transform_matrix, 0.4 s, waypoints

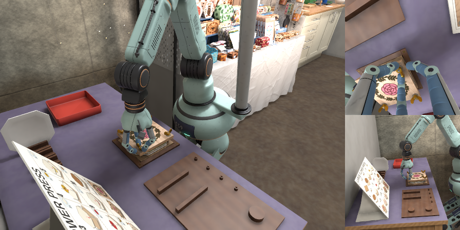R 394 157 66, 0 0 -100, 58 -81 0, 22, tips 0 -18 146, 15 9 146, -21 8 148. Base. Camera 690 650 560, -56 -62 -54, -75 66 1
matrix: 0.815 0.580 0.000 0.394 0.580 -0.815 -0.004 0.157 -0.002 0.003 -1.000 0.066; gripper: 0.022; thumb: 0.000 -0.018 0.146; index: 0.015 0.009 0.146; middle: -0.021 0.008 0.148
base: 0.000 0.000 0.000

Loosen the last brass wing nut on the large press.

matrix: 0.609 0.793 0.001 0.390 0.793 -0.609 0.001 0.158 0.002 0.000 -1.000 0.064; gripper: 0.020; thumb: 0.000 -0.023 0.148; middle: 0.008 0.012 0.136
